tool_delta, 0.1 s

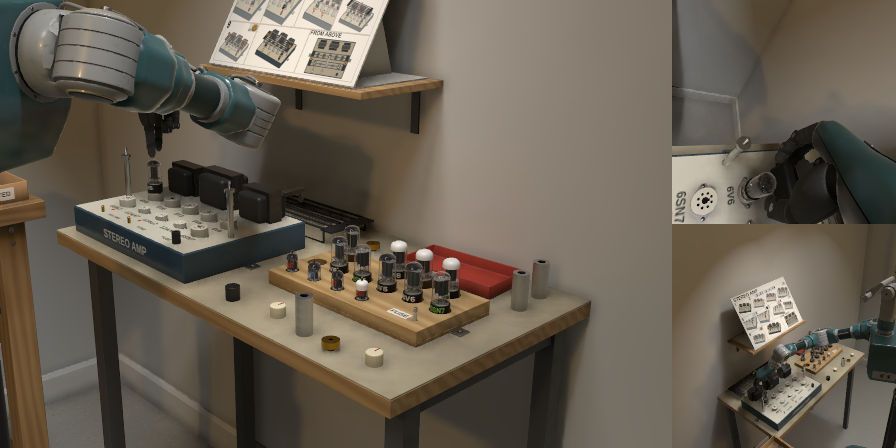R -374 395 1728, -2 100 1, -11 -1 99, 38, tips 15 20 124, 24 73 126, 6 73 125, -10 41 66, -21 39 60. Base. Camera 1361, 0 31 95, 100 -1 0

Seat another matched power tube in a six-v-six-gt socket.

R496496489500500501502t500498500i500502500m500501500r500500500l500500500 B500500500
